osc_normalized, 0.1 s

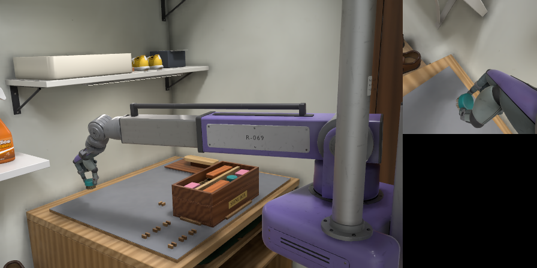R 826 288 109, 7 -19 -98, 95 32 1, 12, tips 15 22 122, 15 67 123, 7 32 74, -8 28 67, -17 30 58. Base. Camera -354 779 535, 74 -63 -22, -65 -76 -3

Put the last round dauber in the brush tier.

[-0.078, -0.084, 0.037, 0.001, -0.004, -0.119, 1.00, 0.000, 0.000, 0.000, 0.000, 0.000, 0.000, 0.000, 0.003, -0.008, 0.000, 0.000, 0.000, 0.000, 0.000, 0.000, 0.000, 0.000, 0.000]
